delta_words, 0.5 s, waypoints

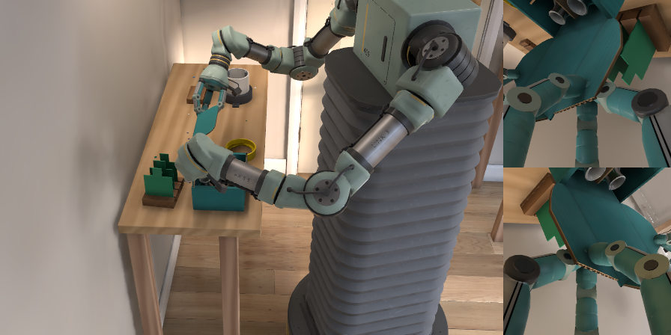R -137 858 1421, -27 64 -72, 20 -69 -69, 1, tips 0 -8 146, 10 4 146, -6 3 145. L -151 860 1185, -18 64 74, -28 69 -66, 0, tips 0 7 147, 10 -4 147, -5 -3 146. Base. Camera 1042, 0 59 81, 100 0 0

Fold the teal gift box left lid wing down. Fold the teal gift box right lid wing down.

R right 24 down 2 near 24 tipnear 6 cw 32 tipright 4 close 1t500509495i487494493m510495494 L right 28 down 1 away 21 tipaway 6 ccw 32 tipright 5 close 1t500491495i486507492m510506493 B500500500
